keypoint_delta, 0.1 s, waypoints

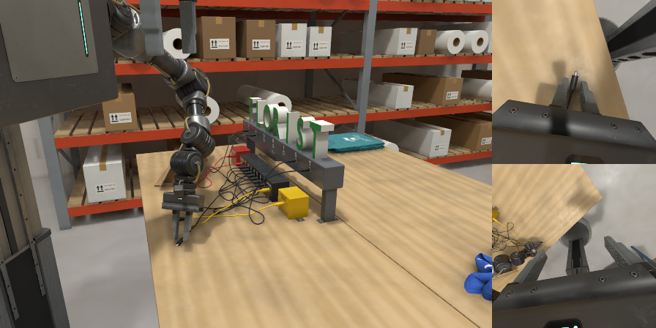R -100 -4 511, 0 100 0, -20 0 -98, 110. L -192 509 877, -9 93 -35, -97 0 25, 23. Base. Camera 530, 0 32 95, 100 1 0

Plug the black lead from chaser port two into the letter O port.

R500500500 L500505500
